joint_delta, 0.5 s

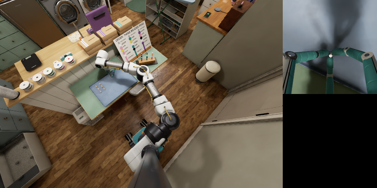R joints 94 23 -86 60 86 -91 -53, 771 -184 27, 0 0 -100, -2 100 0, 8, tips 0 -9 199, 10 6 199, -9 5 199. Torso joints 254. Base. Camera 132 -43 951, 27 -24 -93, -66 -75 0

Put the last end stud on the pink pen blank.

R547607509582531451476492t500505498i492495497m507497498 B500500500
